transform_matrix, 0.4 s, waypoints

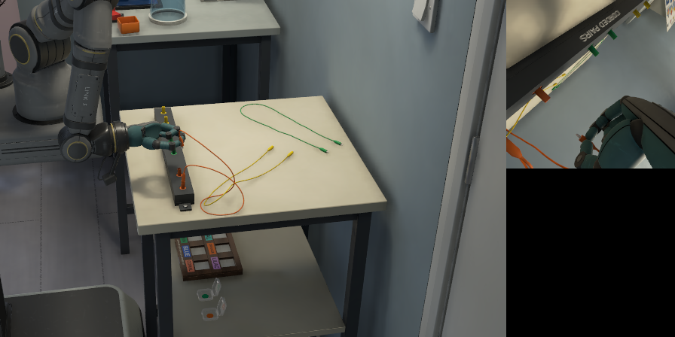R 330 -218 109, 85 -52 -2, 52 85 3, 0, tips 15 31 90, 16 44 92, 6 37 53. Base. Camera 140 -1699 965, 19 83 -52, 98 -21 3
matrix: 0.005 0.523 0.852 0.330 0.038 0.851 -0.523 -0.218 -0.999 0.035 -0.015 0.109; gripper: 0.000; thumb: 0.015 0.031 0.090; index: 0.016 0.044 0.092; middle: 0.006 0.037 0.053
base: 0.000 0.000 0.000

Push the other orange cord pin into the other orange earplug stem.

matrix: 0.001 0.500 0.866 0.325 0.000 0.866 -0.500 -0.216 -1.000 0.000 0.001 0.105; thumb: 0.017 0.045 0.082; index: 0.019 0.032 0.082; middle: 0.005 0.037 0.053
